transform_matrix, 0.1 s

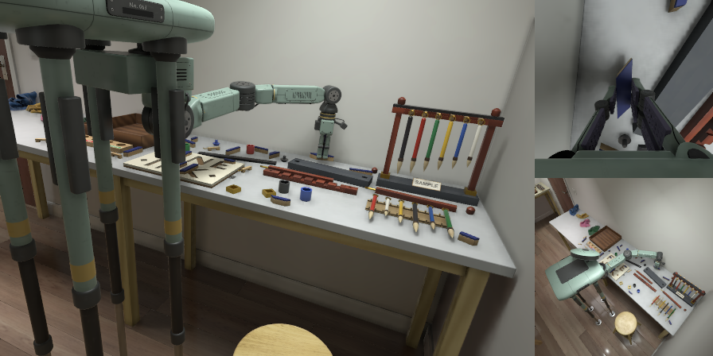R 855 -242 855, 0 0 -100, -89 -45 0, 21. Base. Camera -440 -729 1243, 81 47 -36, 52 -85 8
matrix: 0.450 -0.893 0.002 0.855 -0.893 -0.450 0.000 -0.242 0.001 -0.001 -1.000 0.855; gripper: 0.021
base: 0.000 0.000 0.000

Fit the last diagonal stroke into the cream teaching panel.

matrix: 0.379 -0.925 0.002 0.843 -0.925 -0.379 0.000 -0.229 0.001 -0.001 -1.000 0.897; gripper: 0.000
